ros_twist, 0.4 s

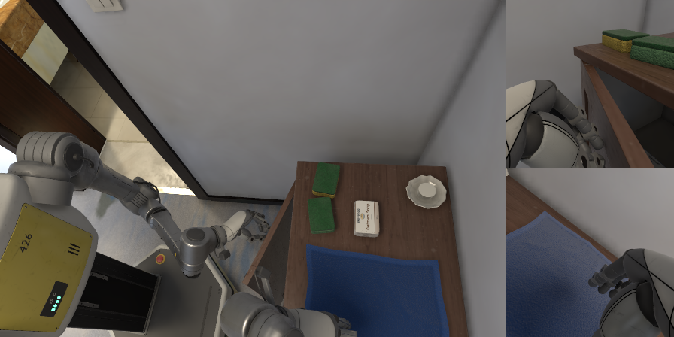R 670 -13 914, 0 0 -100, 100 0 0, 104, tips 9 -10 133, 25 112 135, 7 113 135, -11 113 131. L 493 228 735, 58 -5 -81, -25 -96 -12, 4, tips 17 -41 134, 25 -61 136, 6 -61 135, -11 -61 131. Camera 685 -45 1698, -24 44 -86, 97 15 -19

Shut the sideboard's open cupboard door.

right_twist: {linear: {x: 0.000, y: -0.001, z: 0.000}, angular: {x: 0.00, y: 0.00, z: 0.00}}
right_gripper: {position: 0.104}
right_thumb: {thumb_x: 0.000, thumb_y: 0.000, thumb_z: 0.000}
right_index: {index_x: 0.000, index_y: 0.000, index_z: 0.000}
right_middle: {middle_x: 0.000, middle_y: 0.000, middle_z: 0.000}
right_ring: {ring_x: 0.000, ring_y: 0.000, ring_z: 0.000}
left_twist: {linear: {x: 0.098, y: -0.057, z: -0.007}, angular: {x: 0.00, y: -0.14, z: -0.07}}
left_gripper: {position: 0.004}
left_thumb: {thumb_x: 0.000, thumb_y: 0.000, thumb_z: 0.000}
left_index: {index_x: 0.000, index_y: 0.000, index_z: 0.000}
left_middle: {middle_x: 0.000, middle_y: 0.000, middle_z: 0.000}
left_ring: {ring_x: 0.000, ring_y: 0.000, ring_z: 0.000}
